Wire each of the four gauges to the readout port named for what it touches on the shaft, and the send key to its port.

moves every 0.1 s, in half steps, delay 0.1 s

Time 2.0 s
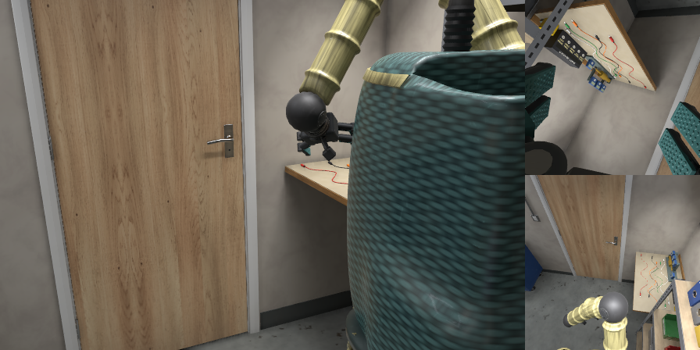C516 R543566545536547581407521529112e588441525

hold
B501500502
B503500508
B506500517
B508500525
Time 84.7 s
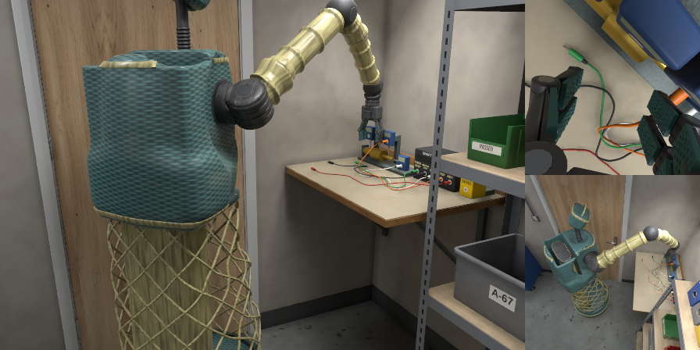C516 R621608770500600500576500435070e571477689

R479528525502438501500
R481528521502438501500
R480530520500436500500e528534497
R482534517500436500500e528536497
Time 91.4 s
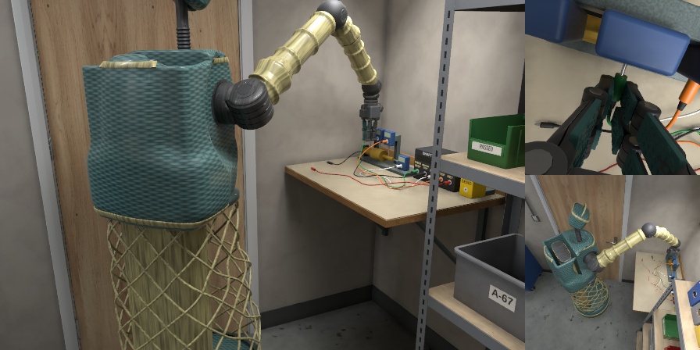C516 R621608777500600500539500408010e563479699

hold
hold
R500498500
hold
hold
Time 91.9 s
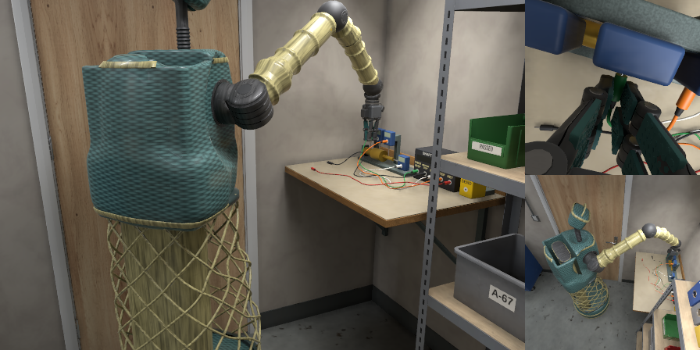C516 R622608778500600500539500408010e564480699

R506498502
R511498505501500498500
R516498505
R517498506501502496500
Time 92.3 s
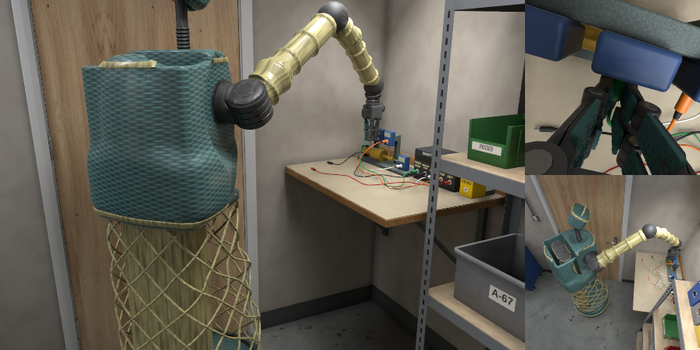C516 R623608778500600500539500408010e565481699

R517498506
R516498505
R514498504502500497500
hold
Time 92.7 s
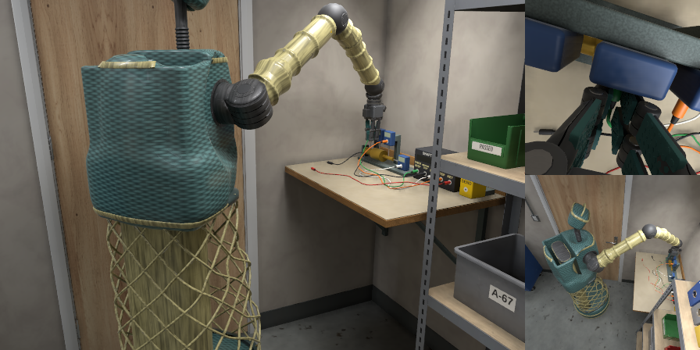C516 R625608779500600500539500408010e565483700

hold
R505498503502500497500
R498500499500500500518
R497500498
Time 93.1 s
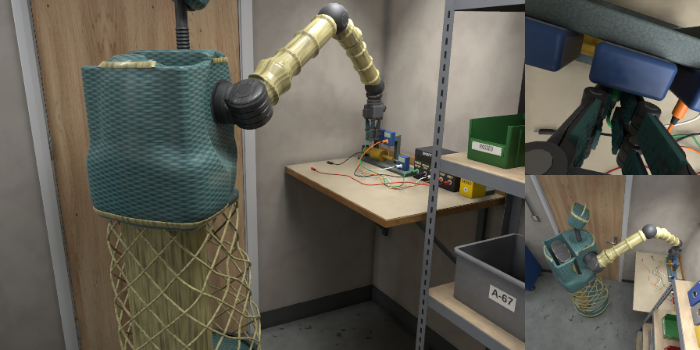C516 R625608779500600500539500408011e565483700

hold
hold
R494496501
R482482498
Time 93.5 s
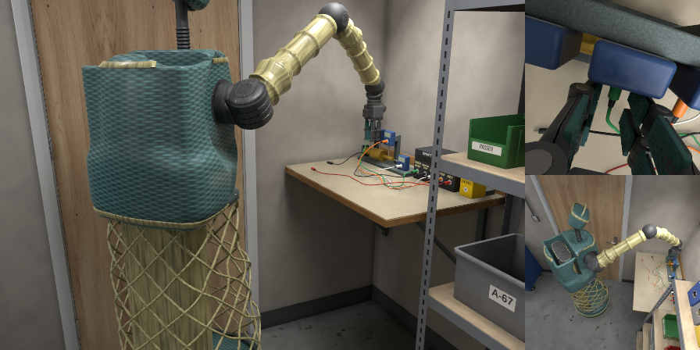C516 R624608779500600500539500408029e565482699

R464470496500496500500
R448474500500476500500
R438492503500454500540
R443508506500442500540e506488483
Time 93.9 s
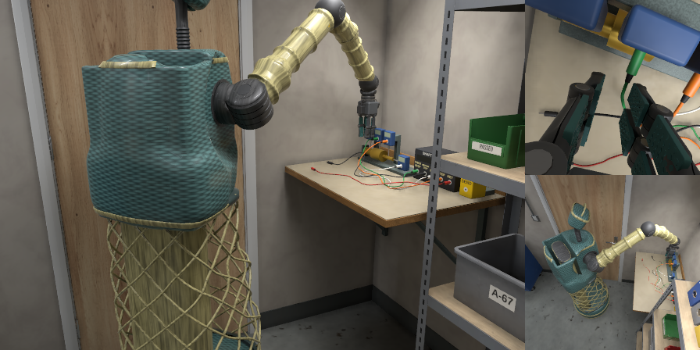C516 R617604778500600500546500411029e562477698

R448516507500436500539
R451518506499434502500
R448516507499434502500
R448516507502434501500
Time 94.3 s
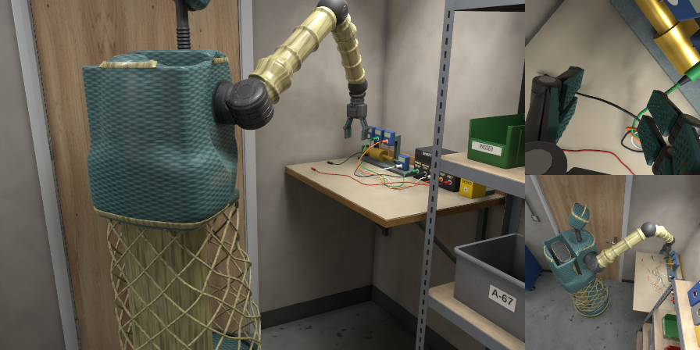C516 R604607780500600500585500447070e563475695

R448518507502434501500
R451520506499436502500
R451520506499436502500
R451522506500436500500
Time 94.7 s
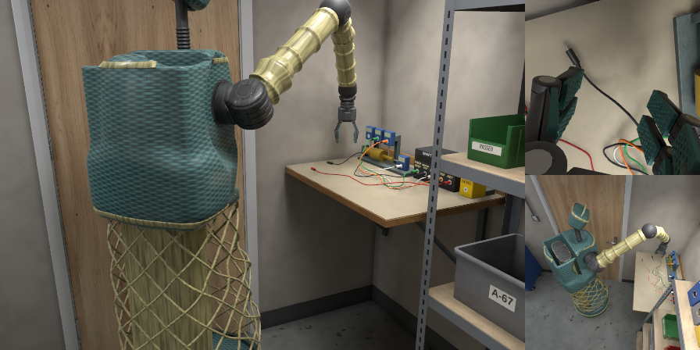C516 R593612781500600500600500494070e566476693

R453526506502434501500
R459532504502434501500e527526496
R465538503500436500500e527530499
R472546503499438502500e526536505
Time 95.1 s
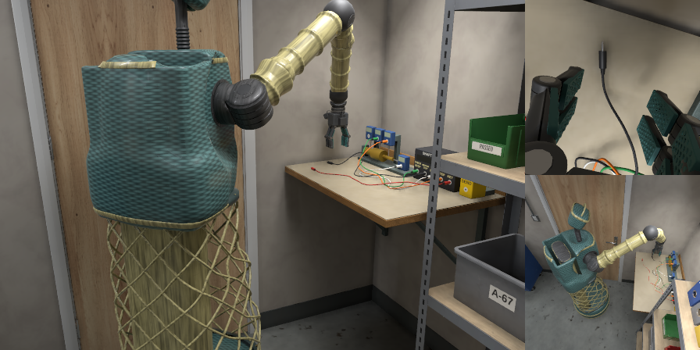C516 R584618782500600500590500543070e570480693

R479552503499444502500e525542509
R487548501500464500500
R496538499
R497520501502498501500
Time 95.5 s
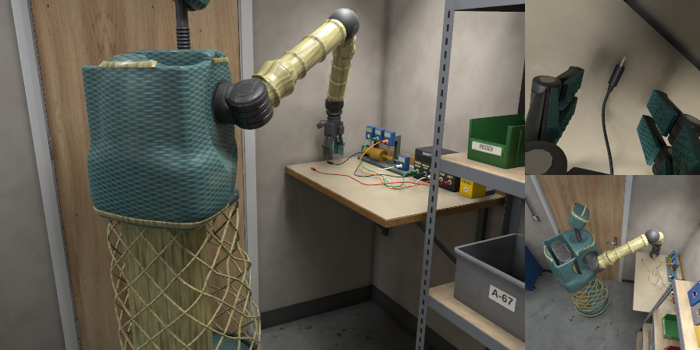C516 R580628783500600500571500571070e574488695

hold
R500498500
hold
R500500500500502500460
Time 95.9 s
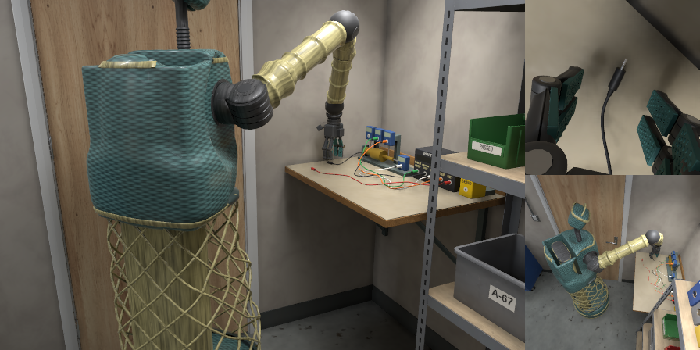C516 R580630783500600500571500571070e575489696

R498504499500514500460
R498510499498524499460
R497512498498520499500
R498512499
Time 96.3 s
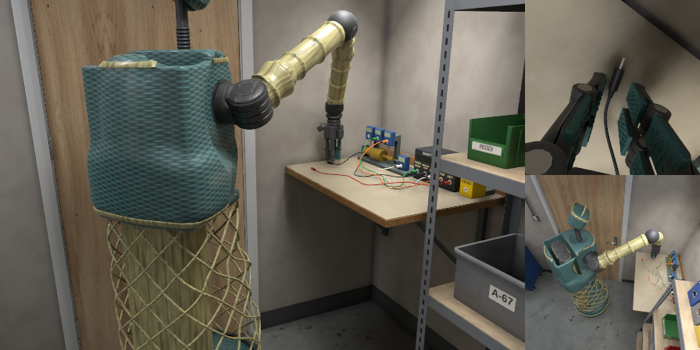C516 R580632783500600500578500563025e573489697

R499518497
R501524498
R500524500
R499518502
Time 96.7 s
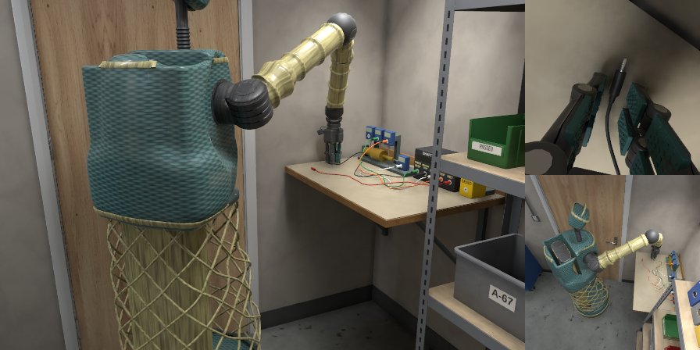C516 R580636782500600499579501561025e573491699

hold
hold
R498502499500500500475
hold
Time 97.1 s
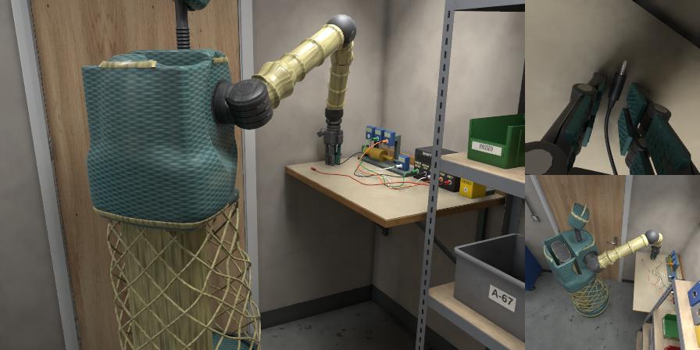C516 R580638782500600500579500561025e573493700

hold
hold
hold
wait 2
R500476500
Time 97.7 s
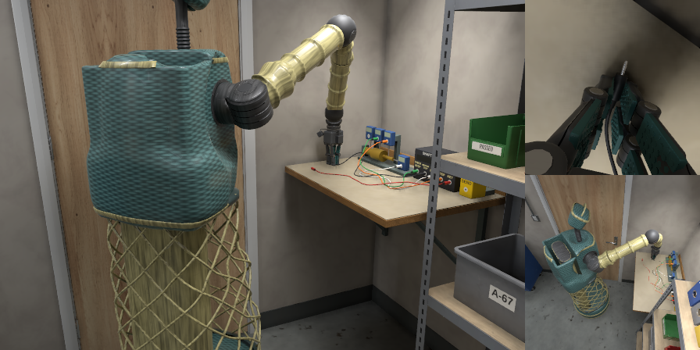C516 R580638782500600500579500561010e573493700

R500454500500504500500
R500442500501524498500
R500446500500546500500
R502450504500558500500
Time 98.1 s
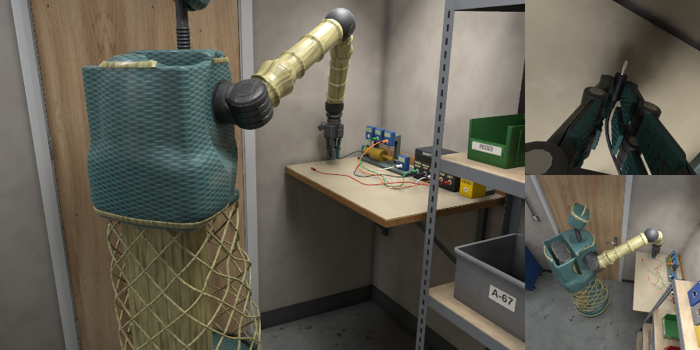C516 R580629782500600501586500551010e571487698

R508456503500560500500e472466499
R513458502498562499500e474470500
R517458504500562500500e472474503
R523462505500562500500e472478506
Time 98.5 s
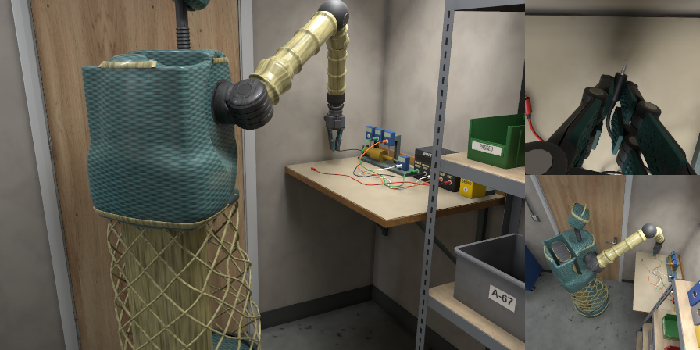C516 R582619783500600500600500507010e565479697

R528466509498560499500e476484508
R534470510498560499500
R537478510500562500500
R537482510501562498500
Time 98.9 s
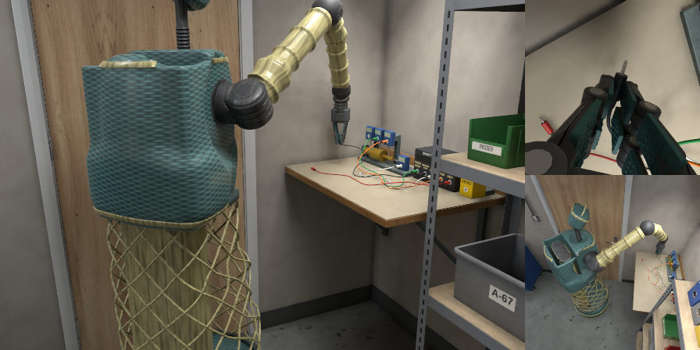C516 R589612785500600500592500461010e560475699

R539484509501560498500
R541486510498560499500
R543488511498560499500
R545492515501558498500
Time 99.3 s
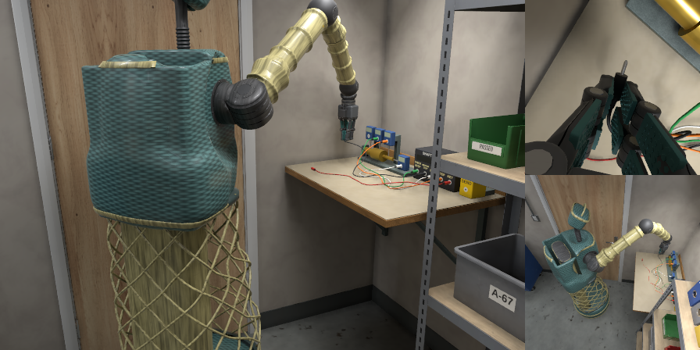C516 R598609787500600499565500424010e556476702

R545494515501550498500
R540496512501530498500
R531500511
R517502506500502500500
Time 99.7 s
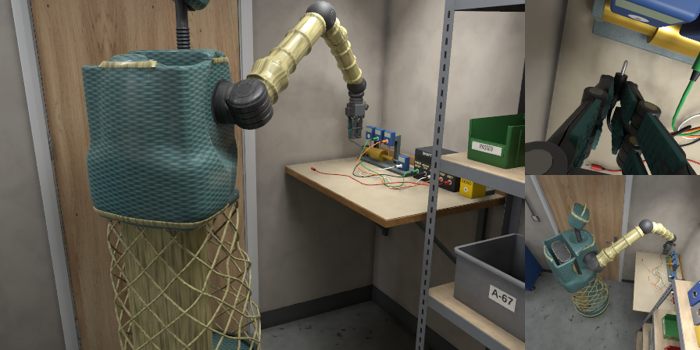C516 R606608790500600500540500408010e555480707

hold
R500498500
hold
hold
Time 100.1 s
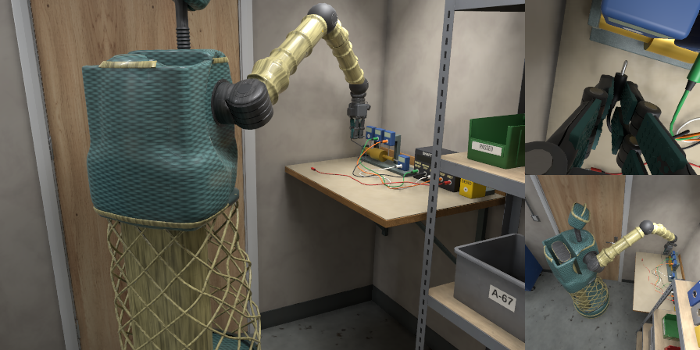C516 R609608790500600500539500408010e556482707

hold
R499500502
R496498502
hold
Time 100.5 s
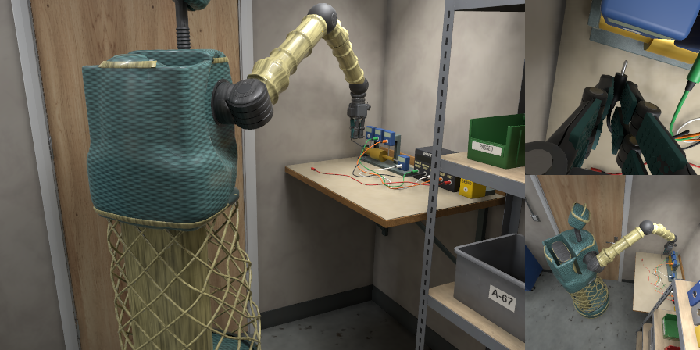C516 R609608790500600500539500408010e556482707

hold
hold
R513500506
R523500512
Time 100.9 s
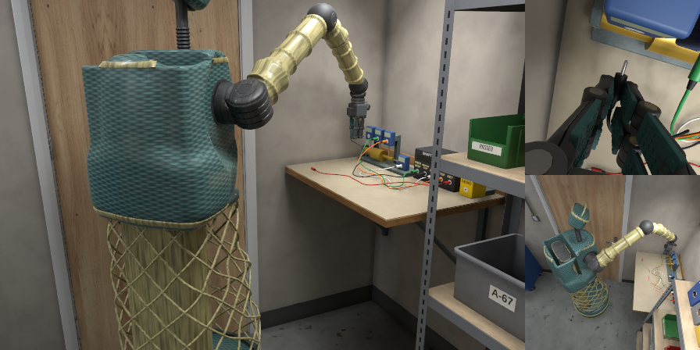C516 R609608791500600500539500408010e556482707

R523500512
R518500509
R513498506
R511498505
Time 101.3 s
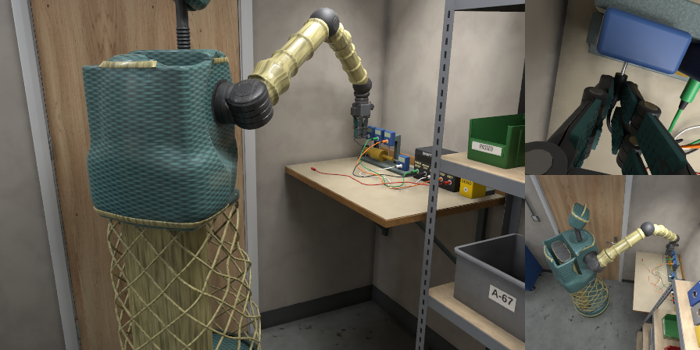C516 R613608793500600500539500408010e558486708

hold
hold
hold
hold
R508498503501500498500
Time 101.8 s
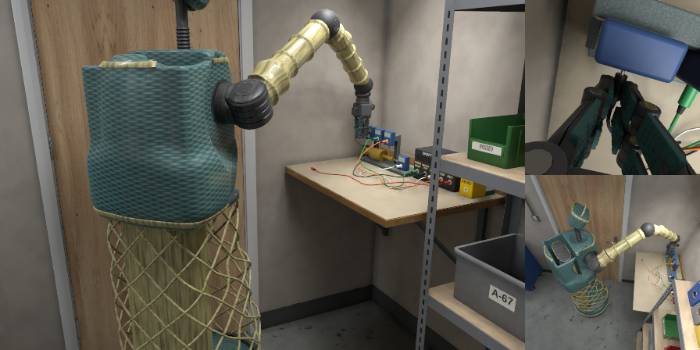C516 R614608794500600500539500408010e559487709

R513498506
R517498506502500497500
R519498508
R517496506501500496500
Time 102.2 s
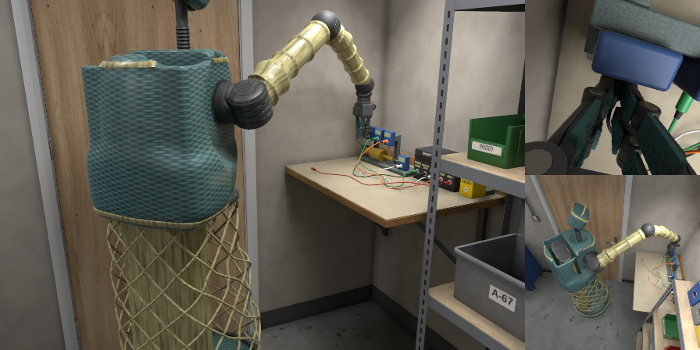C516 R616608794500600500539500408010e559488709

R519496508502500494500
R516496508503500495500
hold
hold
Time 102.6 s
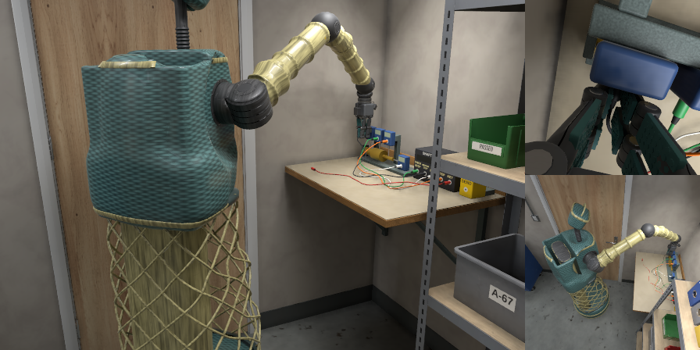C516 R617609795500600500539499408010e560490709

R503498502501500498500
R497498501500500500518
R496500499
hold
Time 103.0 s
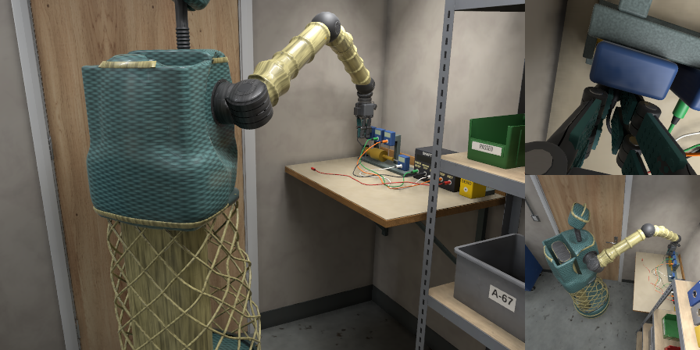C516 R617609795500600500539500408010e560489709

R498498499
R497494498
R485482493
R468468484500496500500
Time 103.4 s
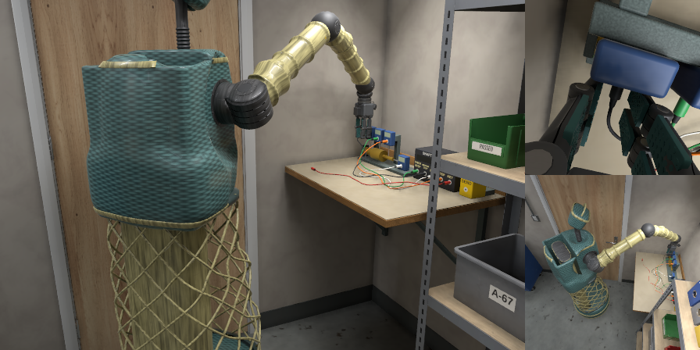C516 R617608795500600500539500408029e559489709

R441472466502480501500
R419488452502462501540
R413506446500448500540e492442457
R415518447497440501540
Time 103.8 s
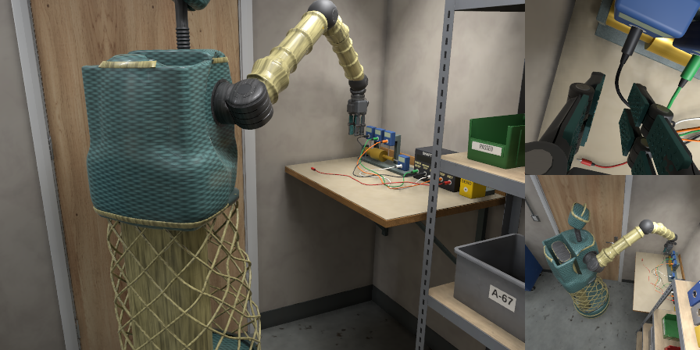C516 R605604788500600501552501415029e556477703

R418522447499436502528
R418520447499436502500
R416520446499438502500
R415520447499438502500
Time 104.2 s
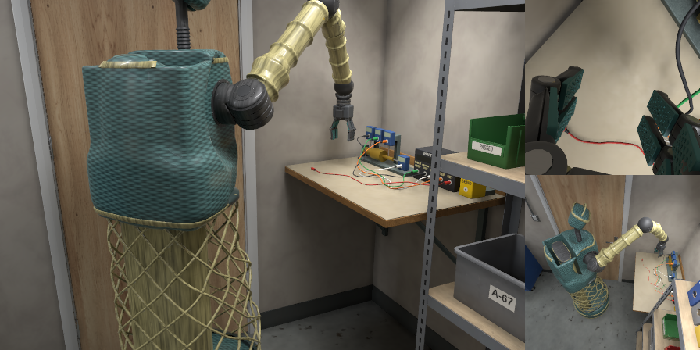C516 R588608776500600501585500448070e555467695

R416520450499436502500
R420522448499438502500
R421530449499438502500
R426540452499438502500e509502494
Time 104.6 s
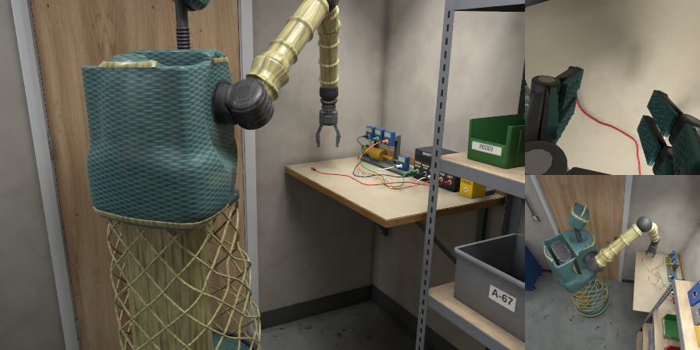C516 R569613765500600500600500493070e555462689

R442556465500448500500e512518510
R463566476500460500500e511532526
R480558490499478502500
R492540497
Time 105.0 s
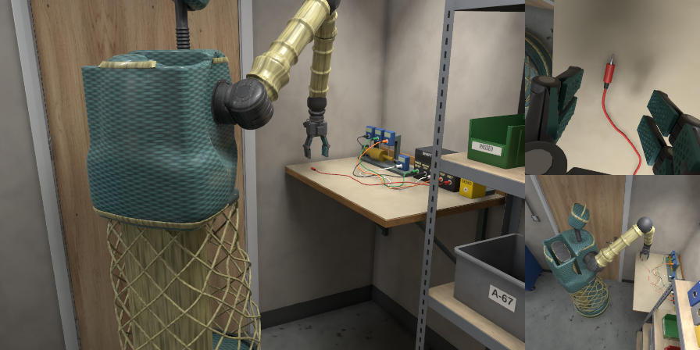C516 R557624756501600500595499532070e556465692

R498520499500500500500
hold
hold
R501504498500498500460
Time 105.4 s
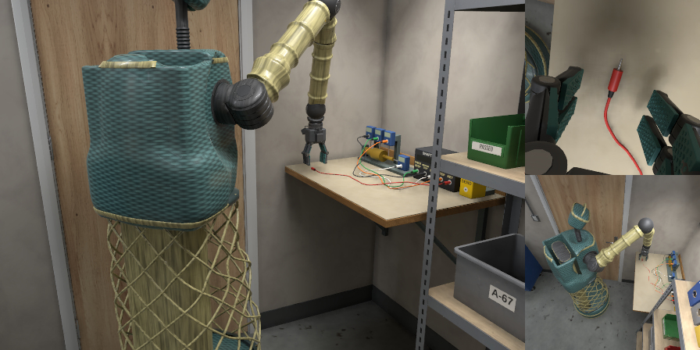C516 R556630756500600500594500535070e557469695

R502512497500498500460
R502514494500498500460
R502514494500500500480
R499518497
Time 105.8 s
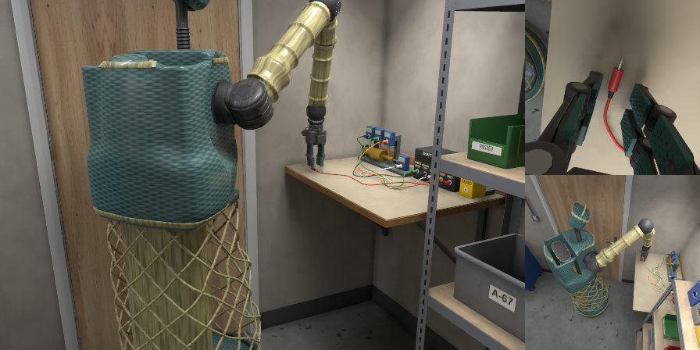C516 R556632755500600500593500536033e557470696

R498524499
R500524500
R500518500
R500508500
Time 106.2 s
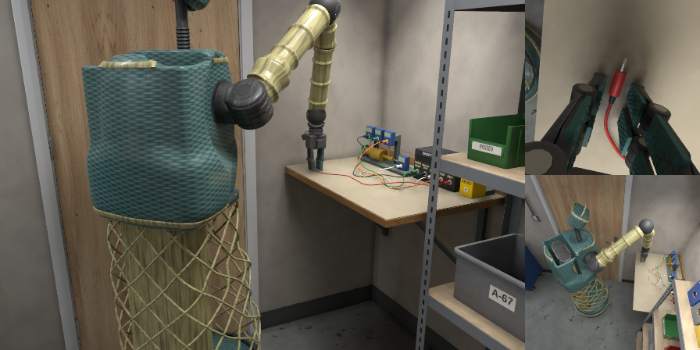C516 R556636755500600500593500536025e557473698

R500502500
R500502500500500500475
hold
hold
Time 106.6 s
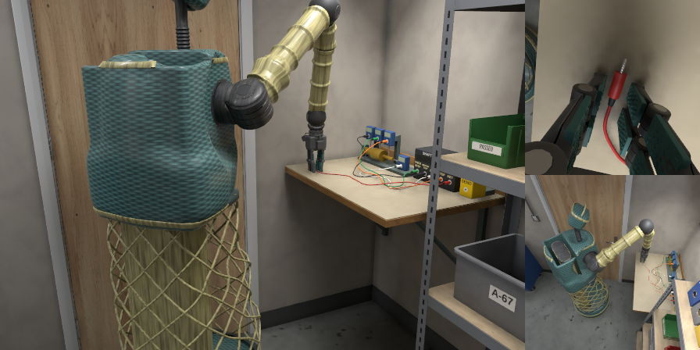C516 R556638755500600500593500536023e557474699

hold
hold
hold
R500476500
R503448495
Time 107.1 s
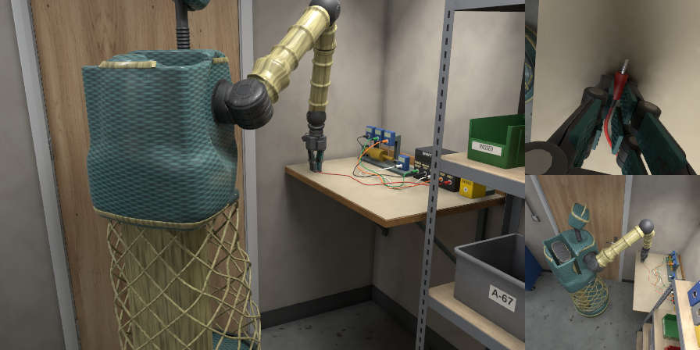C516 R557638755500600500593500536010e557474699

R522426474500508500500
R544422450500516500500
R566442431500526500500
R581468416499534502500
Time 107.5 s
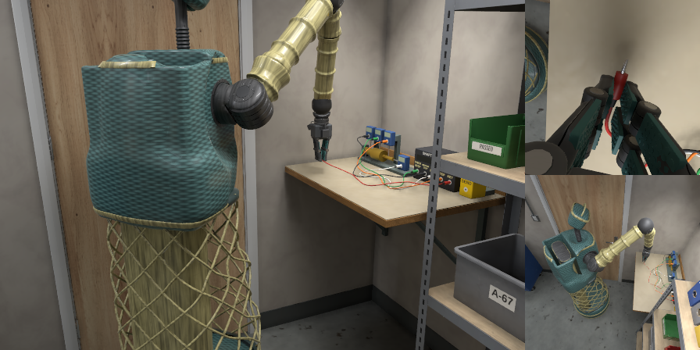C516 R564622747500600501596500528010e559463687

R586480412499538502500
R587482411498538499500e530482429
R585484410498538499500
R585484410498538499500
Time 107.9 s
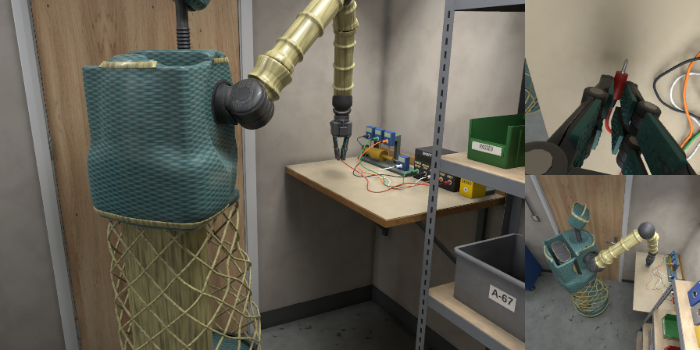C516 R583618728499600501600501500010e566458670

R588484409498538499500
R588484409498538499500
R588488409498538499500
R587494411497540498500
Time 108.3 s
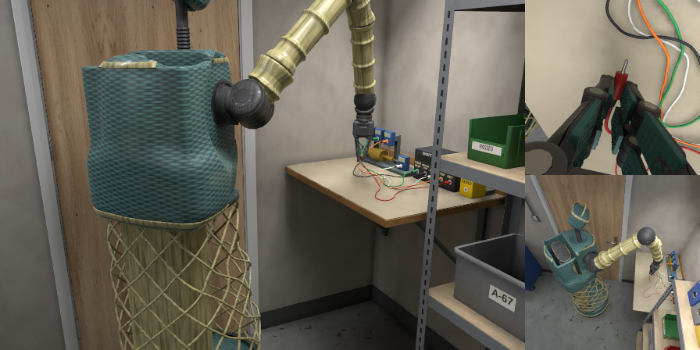C516 R602614708499600501596501472010e572455653

R588502409497540498500
R587508411498538499500e529512448
R588514409498538499500e534518448
R588516409498538499500
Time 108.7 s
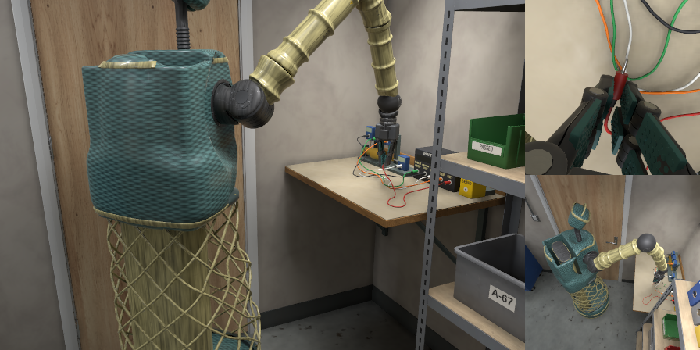C516 R618615691499600501585501448010e578456640

R587516411498538499500
R587516411499538497500
R587516411499538497500
R587516411498538499500
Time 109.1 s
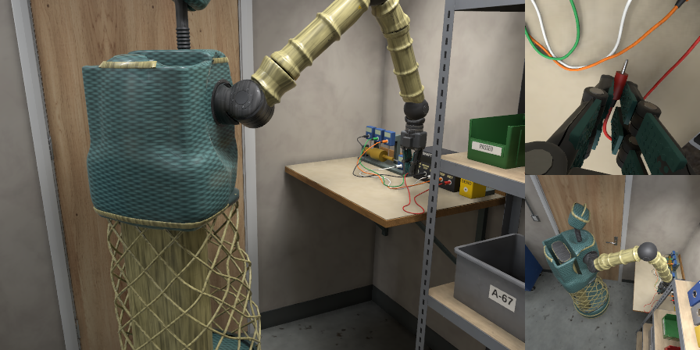C516 R640619669499600501564501423010e585462630

R587520414498536499500
R586526422498532499500e537544469
R578536446498524499500e540552478
R567542470498514499500e539554492
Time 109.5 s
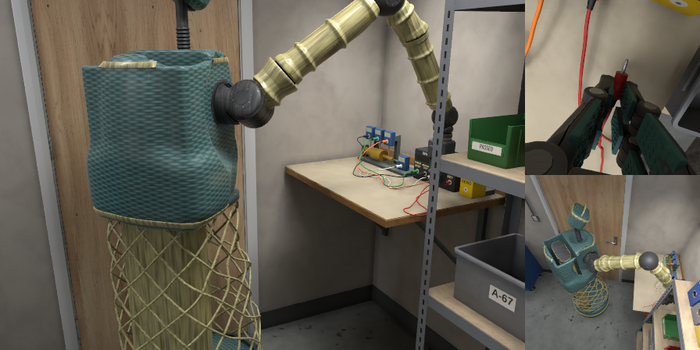C516 R660624652499600501543501410010e593470621

R548538493e530546505
R527528506499500497500e519530508
R507510507e510514507
Re504506501
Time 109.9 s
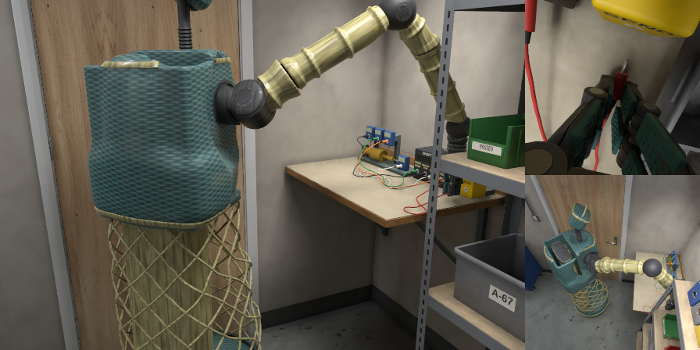C516 R669632650499600500539501408010e600480621

R491492503
hold
hold
hold
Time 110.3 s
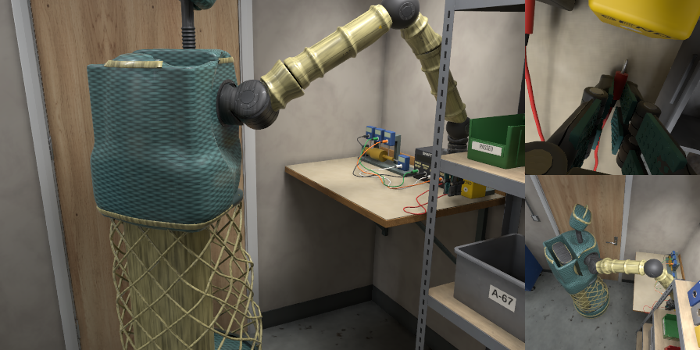C516 R670632649500600501539501408010e598478622

R491496503
R491496506
R491496506
hold
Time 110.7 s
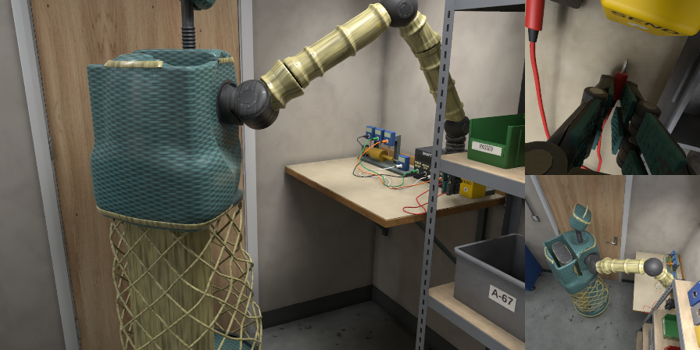C516 R668631650500600500539500408010e597476623

hold
hold
R503504499
hold
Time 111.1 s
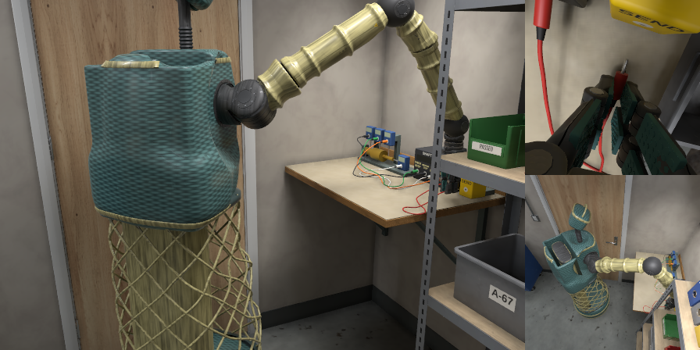C516 R667630651500600500539500408010e598477622

R518510502
R539512509
R544512509
R529508507
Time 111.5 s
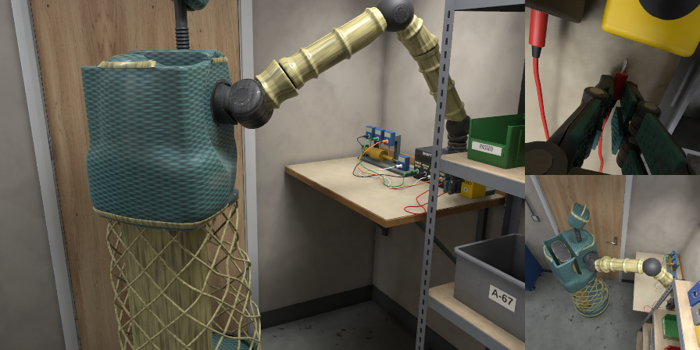C516 R672632653500600500539500408010e601482622

R515498507
R509492508
R510490511
hold
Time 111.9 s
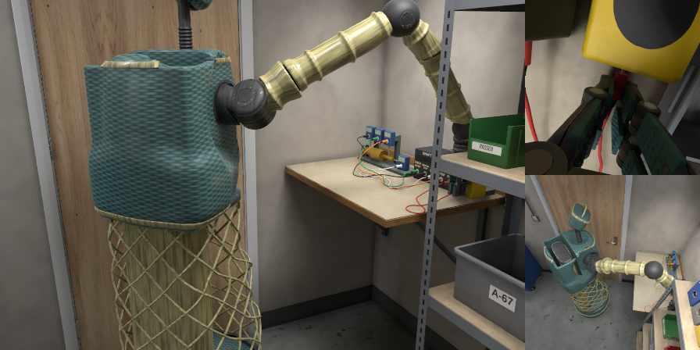C516 R675633653497600500539501408010e602484622

hold
hold
hold
hold
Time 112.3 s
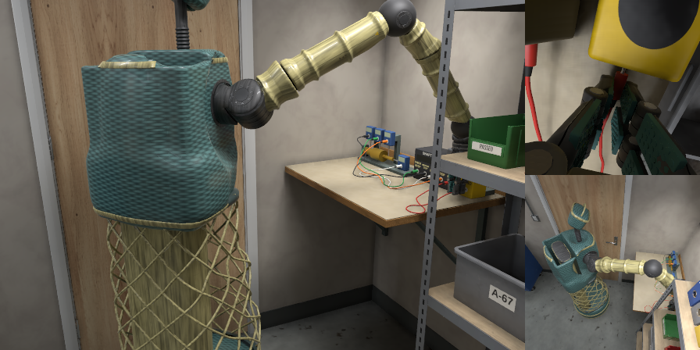C516 R675632653498600499539500408010e603485623

hold
hold
R507500504
hold
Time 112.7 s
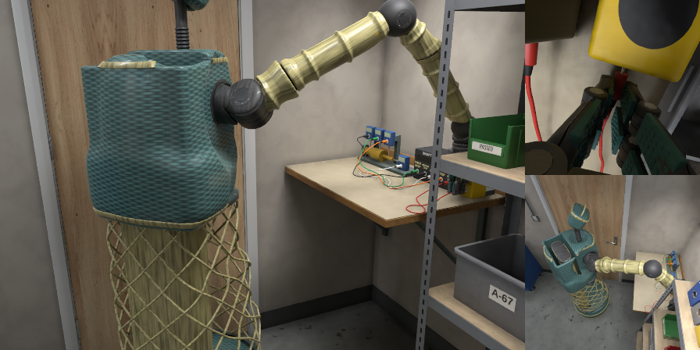C516 R675632653498600500539500408010e603485622

R504500505
R503498507
R504496505
R503494502
